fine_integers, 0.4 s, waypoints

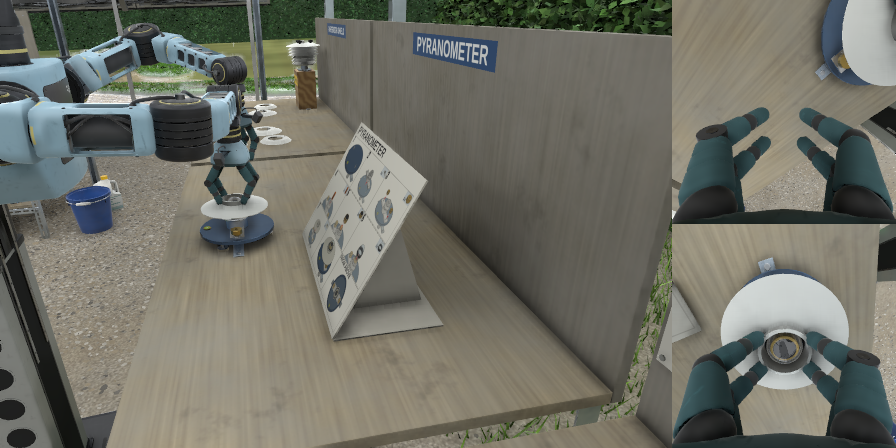R 427 17 105, -2 0 -100, -94 34 2, 41, tips 20 -27 130, 19 30 131, -19 28 131, -19 -26 130. L 463 201 148, 0 0 -100, -76 -65 0, 30, tips 19 24 131, 19 -23 131, -19 -23 131, -19 23 131. Base. Camera 369 -1072 498, 25 88 -41, 96 -28 -3
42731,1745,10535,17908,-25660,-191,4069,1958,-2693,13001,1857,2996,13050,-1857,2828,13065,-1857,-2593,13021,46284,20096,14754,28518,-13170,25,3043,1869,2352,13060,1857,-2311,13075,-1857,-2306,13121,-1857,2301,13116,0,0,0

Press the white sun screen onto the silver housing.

42663,1705,9262,17919,-25671,-191,2568,1857,105,11903,2007,-1503,10651,-1657,-1674,10564,-1657,1607,10721,46285,20113,14744,28532,-13176,12,3056,1859,2283,13063,1857,-2282,13067,-1857,-2342,13129,-1857,2336,13124,-1,0,0
